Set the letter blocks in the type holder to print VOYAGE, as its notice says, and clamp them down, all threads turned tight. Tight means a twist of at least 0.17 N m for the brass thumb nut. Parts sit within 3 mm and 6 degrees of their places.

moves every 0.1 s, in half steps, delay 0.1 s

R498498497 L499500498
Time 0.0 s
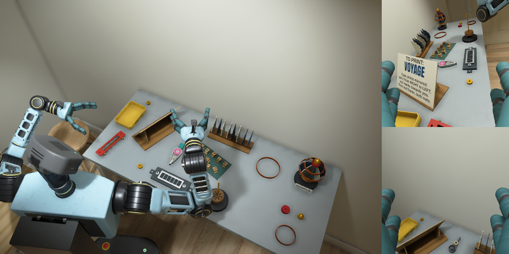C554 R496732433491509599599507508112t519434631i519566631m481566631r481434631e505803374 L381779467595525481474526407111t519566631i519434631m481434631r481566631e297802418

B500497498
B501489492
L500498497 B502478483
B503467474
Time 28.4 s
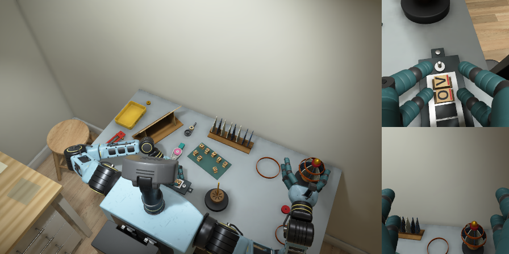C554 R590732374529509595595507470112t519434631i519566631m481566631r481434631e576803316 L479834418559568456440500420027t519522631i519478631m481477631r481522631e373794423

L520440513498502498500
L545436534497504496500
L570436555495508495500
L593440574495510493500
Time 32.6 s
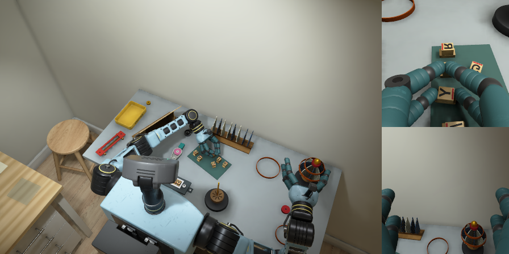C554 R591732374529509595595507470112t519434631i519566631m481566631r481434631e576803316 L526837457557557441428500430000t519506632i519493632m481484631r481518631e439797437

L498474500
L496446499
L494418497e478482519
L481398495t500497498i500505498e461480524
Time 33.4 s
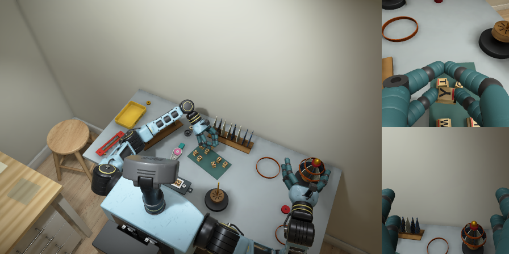C554 R591733374529509595595507470112t519434631i519566631m481566631r481434631e577803316 L521815456558558443430500429000t519505631i519492631m481485631r481518631e428794442

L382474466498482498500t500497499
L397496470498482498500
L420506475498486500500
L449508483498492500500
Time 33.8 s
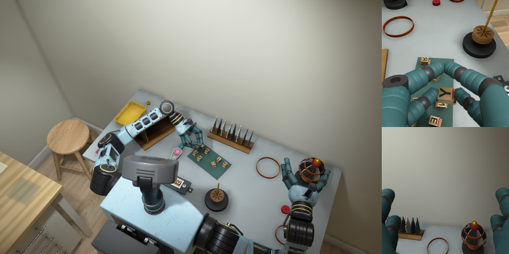C554 R590732374529509595595507470112t519434631i519566631m481566631r481434631e577803316 L502808450565557450438501421000t519505631i519492631m481485631r481518631e404797439

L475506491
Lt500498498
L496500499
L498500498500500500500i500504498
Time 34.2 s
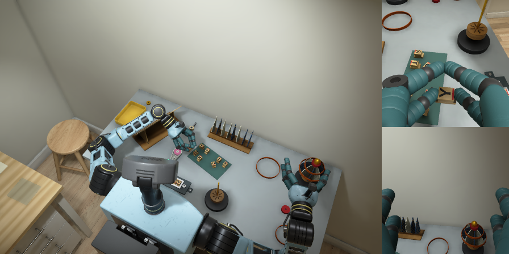C554 R590732374529509595595507470112t519434631i519566631m481566631r481434631e577803316 L496809449566557452441500419000t519505631i519492631m481485631r481518631e396798437

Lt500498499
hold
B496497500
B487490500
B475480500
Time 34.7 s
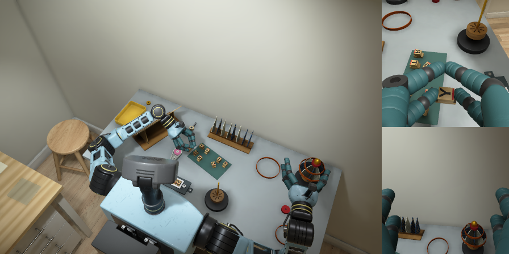C554 R590732374529509595595507470112t519434631i519566631m481566631r481434631e577803316 L496809448566557451441500419000t519505630i519493630m481485631r481518631e396798436

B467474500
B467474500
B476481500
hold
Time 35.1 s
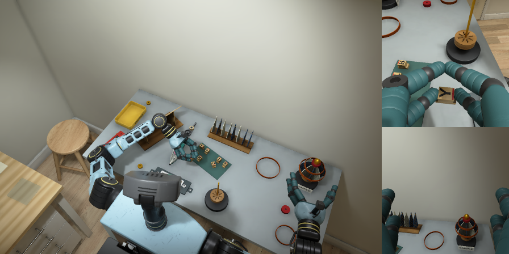C554 R593732357529508595595507470112t519434631i519566631m481566631r481434631e579803301 L499809432566557452441500419000t519505630i519493630m481485631r481518631e398798421

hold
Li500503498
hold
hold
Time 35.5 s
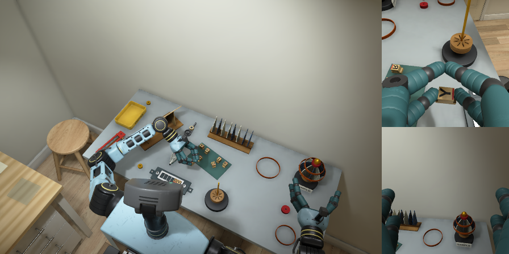C554 R593732357529509595595507470112t519434631i519566631m481566631r481434631e580803297 L499810431567557451441500419000t519505630i519492630m481485631r481518631e399798418

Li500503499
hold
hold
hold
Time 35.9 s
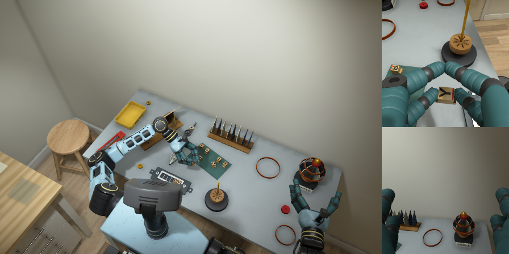C554 R594732355529508595595507470112t519434631i519566631m481566631r481434631e580803298 L499809429566557452441500419000t519505630i519492630m481485631r481518631e399798418

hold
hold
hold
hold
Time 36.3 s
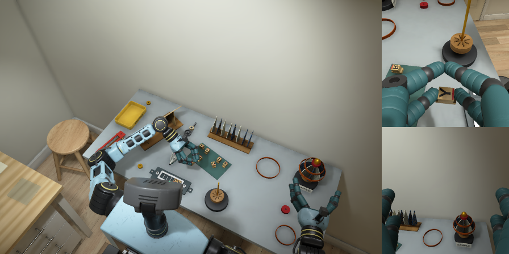C554 R594732356529509595595507470112t519434631i519566631m481566631r481434631e580803298 L499809430566557452441500419000t519505630i519492630m481485631r481518631e399798418

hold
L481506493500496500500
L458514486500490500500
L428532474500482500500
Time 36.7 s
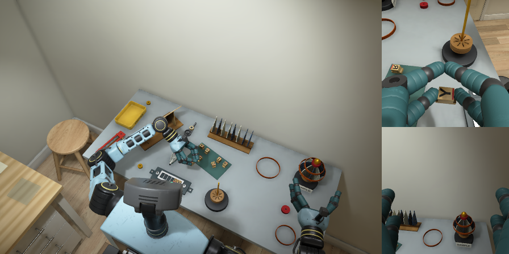C554 R594732356529509595595507470112t519434631i519566631m481566631r481434631e580803298 L499809430567557452442500419000t519505630i519492630m481485631r481518631e399798418

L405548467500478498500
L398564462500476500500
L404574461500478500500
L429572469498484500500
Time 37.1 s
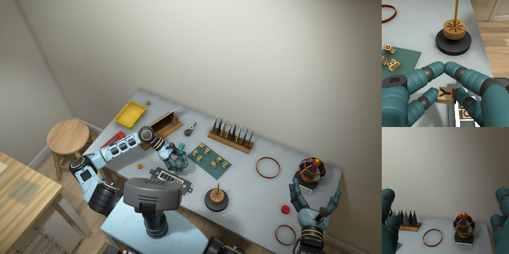C554 R594732355529509595595507470112t519434631i519566631m481566631r481434631e580803298 L485817425573557461453500412000t519505630i519492630m481485631r481518631e379794408

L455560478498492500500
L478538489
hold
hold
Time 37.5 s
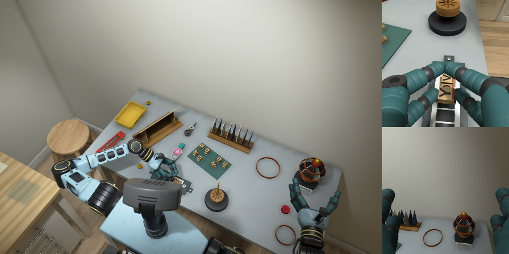C554 R594732356529509595595507470112t519434631i519566631m481566631r481434631e580804298 L475828421575556466459500409000t519505630i519492630m481485631r481518631e369787400

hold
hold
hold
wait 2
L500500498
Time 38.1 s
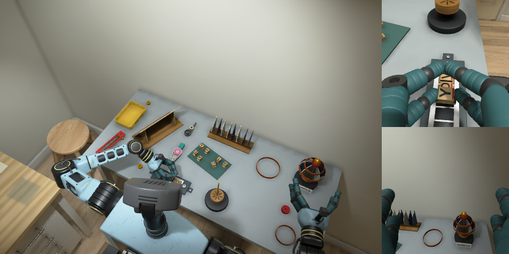C554 R594732356529509595595507470112t519434631i519566631m481566631r481434631e580803298 L475828421575557466459500409000t519505630i519492630m481485631r481518631e369787400

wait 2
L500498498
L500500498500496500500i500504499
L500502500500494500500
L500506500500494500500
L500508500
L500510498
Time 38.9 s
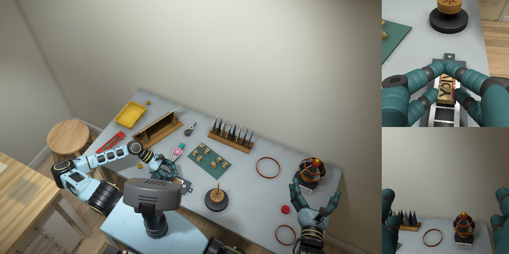C554 R594732355529509595595507470112t519434631i519566631m481566631r481434631e580803298 L475829421576557468461500408000t519505630i519492630m481485631r481518631e368787400

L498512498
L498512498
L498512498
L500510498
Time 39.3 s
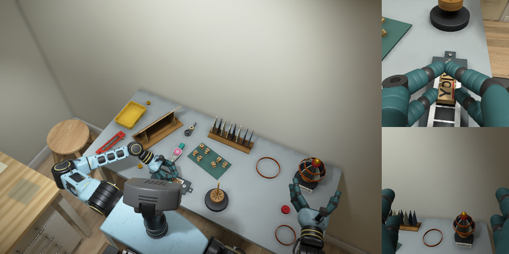C554 R594732356529509595595507470112t519434631i519566631m481566631r481434631e580803298 L475831421576557468462499408000t519505630i519492630m481485631r481518631e368788400

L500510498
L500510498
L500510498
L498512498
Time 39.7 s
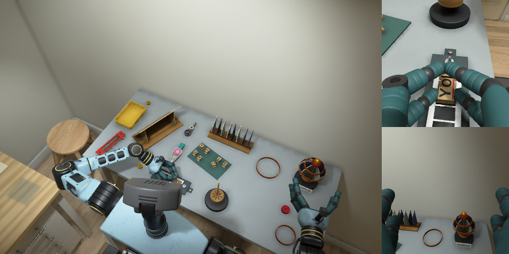C554 R594732356529509595595507470112t519434631i519566631m481566631r481434631e580803298 L475833421576557468462499408000t519505630i519492630m481485631r481518631e369789400

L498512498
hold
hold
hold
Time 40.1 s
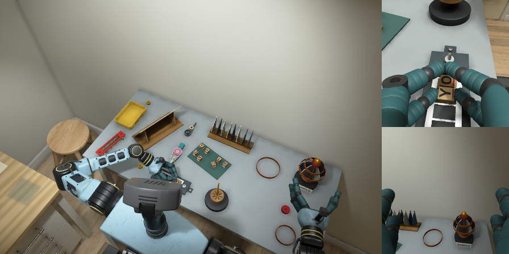C554 R594732356529509595595507470112t519434631i519566631m481566631r481434631e580803298 L475835421576557468462499408000t519505630i519492630m481485631r481518631e369790399

hold
Lt500501500i500500499m500504499r500495499
Lt500509501i500492501m500499500r500500499
Lt500517501i500485501m500494500r500503500
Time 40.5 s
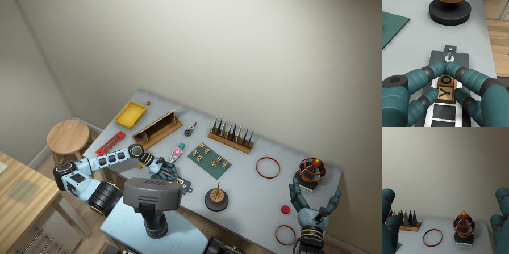C554 R594732356529509595595507470112t519434631i519566631m481566631r481434631e580803298 L475835421576557468462499408000t519506630i519492630m481485631r481518631e369790399

Lt500516501i500485501m500493500r500504500
Lt500510500i500490500m500494500r500504500
Li500496500m500497500
Lr500501500
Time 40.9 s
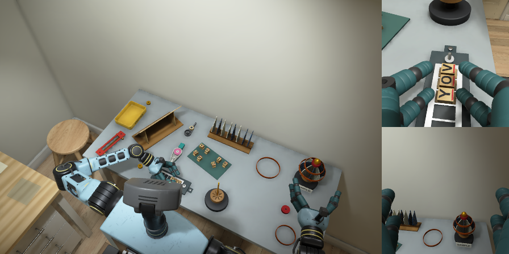C554 R594732355529509595595507470112t519434631i519566631m481566631r481434631e580803298 L475835421576557468462499408029t519523631i519477631m481478631r481522631e369790399

Lt500499500
L500484498
L500464498
L507448507500496500500i500501500
L517444522500490502500
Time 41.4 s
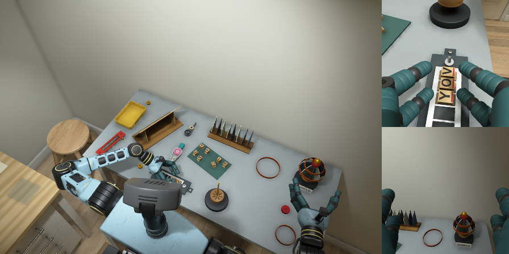C554 R594732356529509595595507470112t519434631i519566631m481566631r481434631e580803298 L475832421576557468462499408029t519523631i519477631m481478631r481522631e369789399

L537452549501476504500
L559460579503460506500
L579470602503442508500
L591478617503430510500
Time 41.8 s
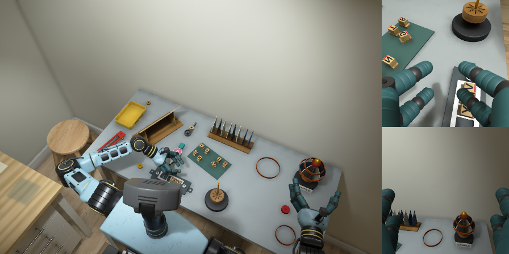C554 R594732355529509595595507470112t519434631i519566631m481566631r481434631e580803298 L482824431578559481477499403028t519522631i519478631m481478631r481522631e372790403

L596488622502424512500
L596494624502422512500
L591504621501426510500
L587512615501432508500
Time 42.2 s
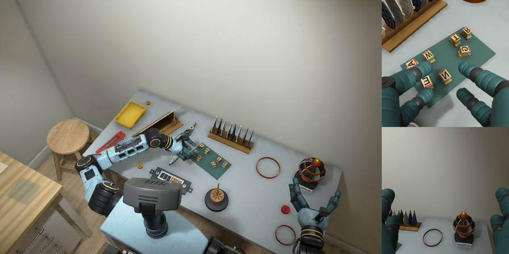C554 R594732356529509595595507470112t519434631i519566631m481566631r481434631e580803298 L499822454574565515521499402028t519522631i519478631m481478631r481522631e387798412

L569524593501446506500
L550532566501464504500
L527528535501480504500
L510516515
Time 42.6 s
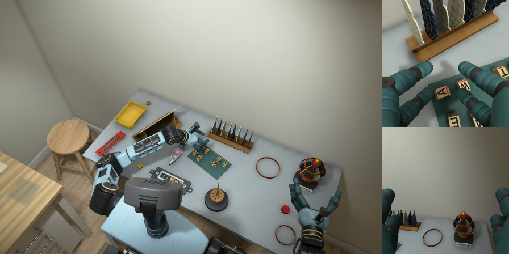C554 R594733356529509595595507470112t519434631i519566631m481566631r481434631e580803298 L511827470565568535548499412028t519522631i519478631m481478631r481522631e407803417

hold
hold
hold
L498518498
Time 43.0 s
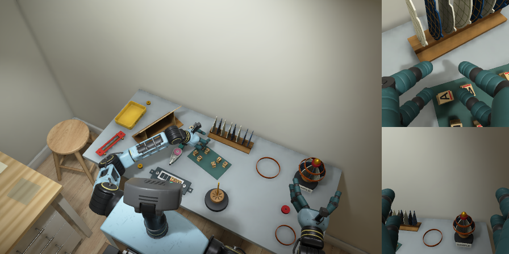C554 R594732355529509595595507470112t519434631i519566631m481566631r481434631e580803298 L512828471563568537550500414028t519522631i519478631m481478631r481522631e409804417

L498534498
L498548498
L498548498
L498534498
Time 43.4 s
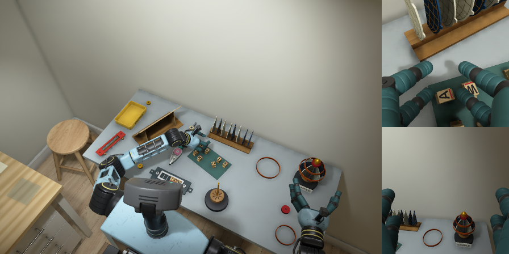C554 R594732355529509595595507470112t519434631i519566631m481566631r481434631e580803298 L512834471563568537550500414028t519522631i519478631m481478631r481522631e409806416

L498516498
hold
hold
hold
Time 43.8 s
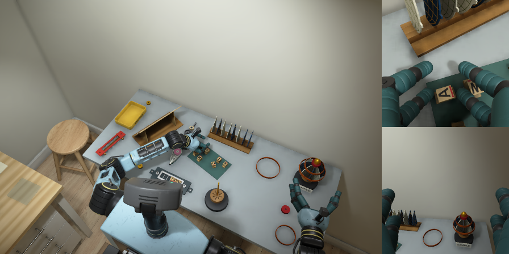C554 R594732355529509595595507470112t519434631i519566631m481566631r481434631e580803298 L511837471563568537550500414028t519522631i519478631m481478631r481522631e410807415

Lt500494500i500505500m500505500r500495500
hold
Lt500494500i500506500m500505500r500495500
Lt500494500i500506500m500505500r500495500
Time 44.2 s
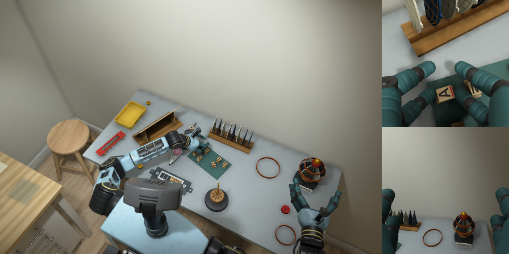C554 R594732355529509595595507470112t519434631i519566631m481566631r481434631e580803298 L511837471563568537550500414019t519517631i519482631m481481631r481518631e409807415

Lt500494500i500505500m500505500r500495500
Lt500494500i500506500m500501500r500501500
Lt500494500i500506500r500501500
Lt500494500i500506500
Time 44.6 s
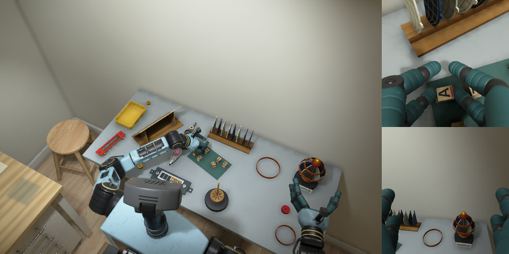C554 R594732355529509595595507470112t519434631i519566631m481566631r481434631e580803298 L511837471563568537550500414006t519510631i519488631m481482632r481518632e409807415

Lt500495500i500506500
Lt500499499i500502499m500503499r500498499
Lt500495497i500508496m500511496r500489496
Lt500488493i500518490m500521491r500479491
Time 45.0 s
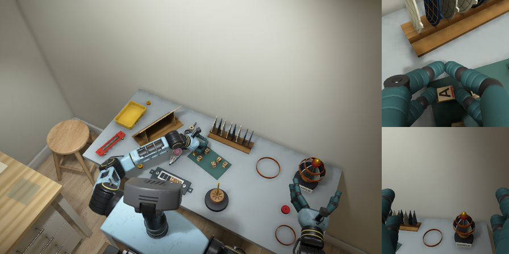C554 R594732355529509595595507470112t519434631i519566631m481566631r481434631e580803298 L511837471563568537550500414000t519506631i519492631m481483631r481518631e409807415

L498488498t500487493i500520489m500523490r500477490
L498470498t500494497i500510495m500513495r500488496e497488510
L495454497t500499500i500502499m500505499r500496499e494482513
L491446491500504500500t500500499i500501499
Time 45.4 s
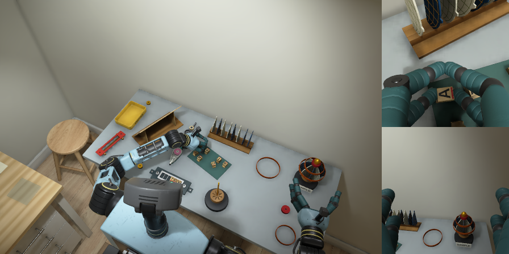C554 R594732355529509595595507470112t519434631i519566631m481566631r481434631e580803298 L511834471563568537550500414000t519505630i519494630m481485631r481516631e409806415

L476446475500514500500t500500499m500505498
L454452448500530500500m500506498
L433464424500548498500t500499500
L416474407500566500500
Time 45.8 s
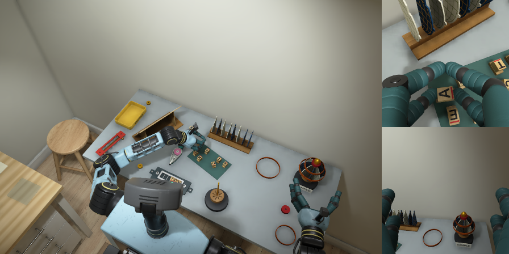C554 R594733355529509595595507470112t519434631i519566631m481566631r481434631e580803298 L507826465566568530541501409000t519506630i519493630m481484631r481517631e404803416

L409484399500576500500t500498500
L411490397500582500500
L411496395498584498500i500503499
L411502395498584500500
